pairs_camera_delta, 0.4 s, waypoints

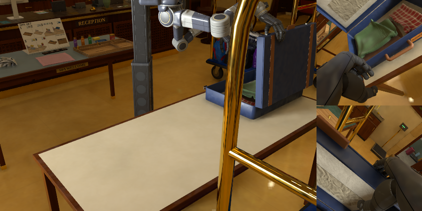R 611 -349 1701, 14 94 32, 71 13 -69, 61, tips 15 9 125, 22 85 125, 4 85 125, -12 86 121, -28 87 109. L 471 -382 2289, 2 90 43, -66 -31 68, 22, tips 15 -28 125, 21 -65 126, 4 -65 126, -12 -66 122, -28 -68 109. Base. Camera 866, -2 -90 -43

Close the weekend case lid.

R: position x=-7 y=-3 z=+8 rotation rx=-0.8 ry=-0.2 rz=-0.8 grip=-2 thumb thumb_x=+0 thumb_y=+0 thumb_z=+0 index index_x=-1 index_y=-4 index_z=+0 middle middle_x=+0 middle_y=-1 middle_z=+0 ring ring_x=+0 ring_y=+0 ring_z=+0 little little_x=+0 little_y=+0 little_z=+0 | L: position x=+0 y=+0 z=+0 grip=+1 thumb thumb_x=+0 thumb_y=+0 thumb_z=+0 index index_x=+0 index_y=+0 index_z=+0 middle middle_x=+0 middle_y=-1 middle_z=+0 ring ring_x=+0 ring_y=+0 ring_z=+0 little little_x=+0 little_y=+0 little_z=+0 | base forward=+0 left=+0 turn_left=+0.0
